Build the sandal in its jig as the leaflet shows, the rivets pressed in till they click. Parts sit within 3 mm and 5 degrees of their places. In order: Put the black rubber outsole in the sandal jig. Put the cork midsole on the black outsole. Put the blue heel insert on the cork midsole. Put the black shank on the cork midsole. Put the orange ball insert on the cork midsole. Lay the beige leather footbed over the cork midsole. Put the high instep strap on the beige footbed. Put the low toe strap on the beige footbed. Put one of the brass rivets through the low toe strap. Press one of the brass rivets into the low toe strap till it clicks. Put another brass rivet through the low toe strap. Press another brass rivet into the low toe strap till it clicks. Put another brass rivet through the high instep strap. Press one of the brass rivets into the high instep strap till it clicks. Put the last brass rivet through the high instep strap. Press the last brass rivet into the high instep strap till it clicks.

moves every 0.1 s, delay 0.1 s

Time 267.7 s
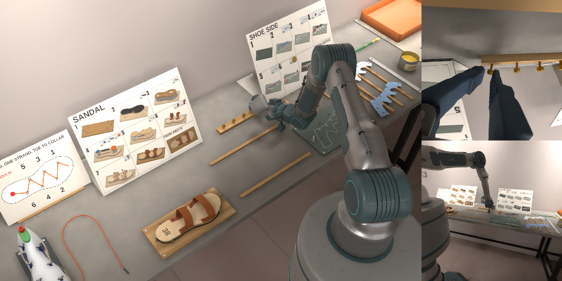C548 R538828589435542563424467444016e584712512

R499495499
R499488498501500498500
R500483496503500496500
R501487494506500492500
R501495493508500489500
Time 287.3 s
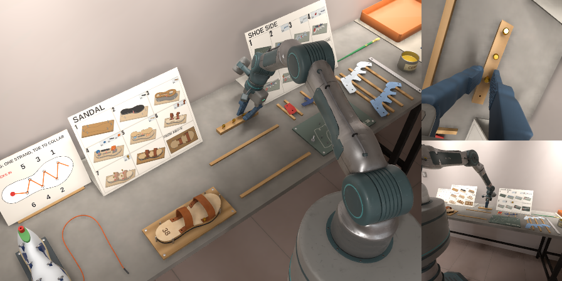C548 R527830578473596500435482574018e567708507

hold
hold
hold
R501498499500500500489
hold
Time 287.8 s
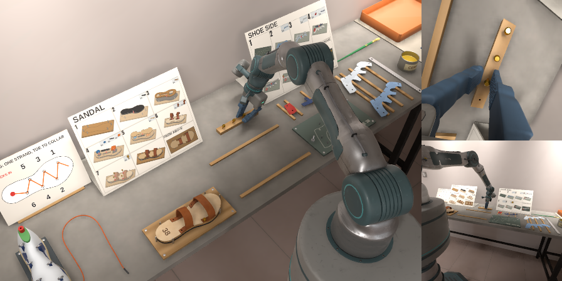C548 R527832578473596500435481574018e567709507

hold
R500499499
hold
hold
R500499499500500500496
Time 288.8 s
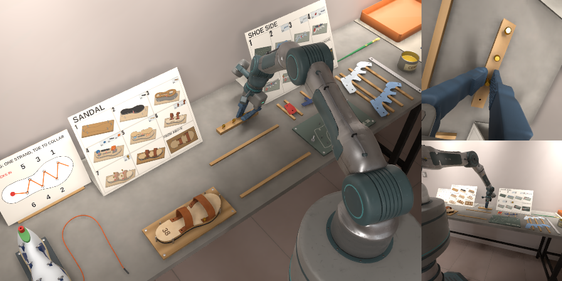C548 R527832578475597500435483574010e566710507

R500496499501501496500
R502490499501501498500
R502481497500500499500
R498474488
R492472477500501499500
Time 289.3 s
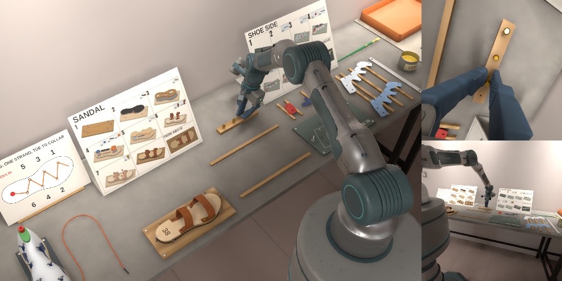C548 R527828578481598500434487574010e564706506

R485479465500502498500
R480489456499502497500
R478496452499502497500
R478496451499502497500
R479495451499502497500
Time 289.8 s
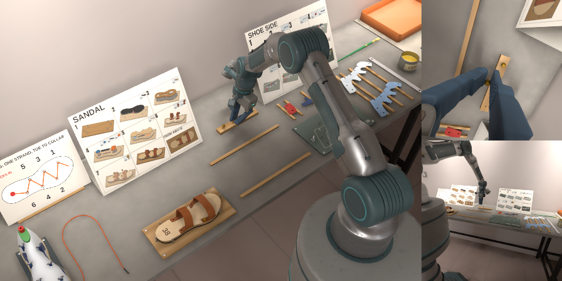C548 R518820559484599501436489576010e557689497

R479495451499502498500
R479495451499502498500
R480495451500502497500
R480495452500502497500
R479495452499502498500
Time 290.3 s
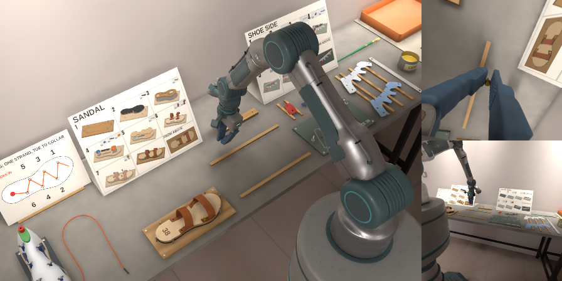C548 R506818533489599502439492579010e546678484

R479495452499502498500
R480495452499502498500
R480495452499502498500
R479495452499502498500
R480495452499502497500
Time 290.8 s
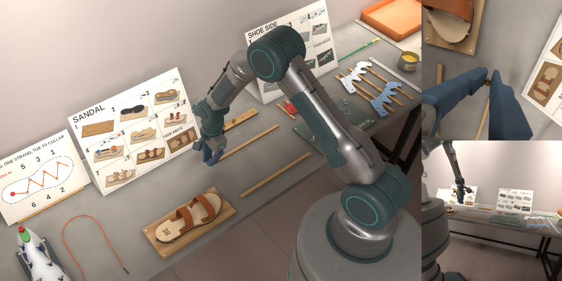C548 R494816507494600502442495581010e536672470

R480495452499502497500
R479495452499501498500
R480498453499501498500
R484508460499502498500
R488518469
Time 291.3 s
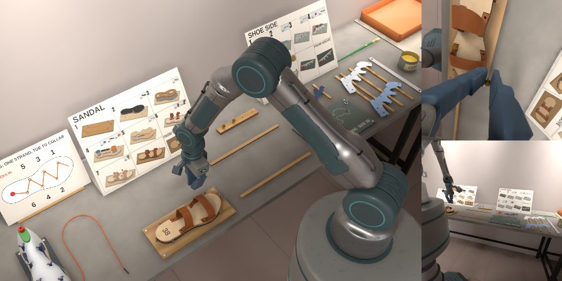C548 R482815481499600501445498583010e526670454

R493520482
R498517493
R501509498
hold
hold
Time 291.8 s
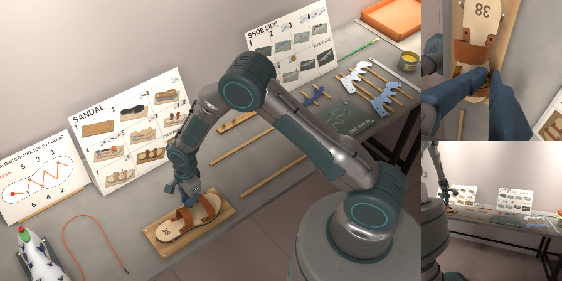C548 R478824472500600500446500584010e520676451

hold
hold
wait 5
R502499500
hold
hold
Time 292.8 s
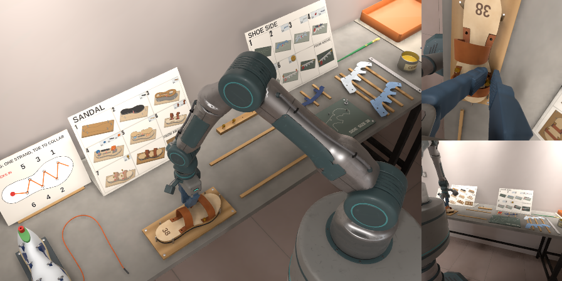C548 R478824473500600500446500584010e520676451

R501498500
R501499500
R501503501
R502507501500501502500
R502508501
R502506500
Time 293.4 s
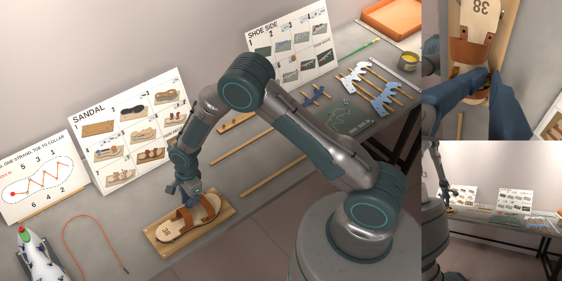C548 R478826473498600500447499585010e519677452

R501503499
R501502499
R502502499
R502502499
R502501499
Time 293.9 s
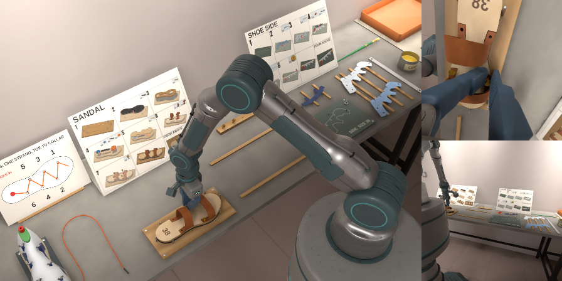C548 R479829473498600500446499584010e518679453

hold
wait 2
R501499499500500500510
R501499499500500500504
hold
hold
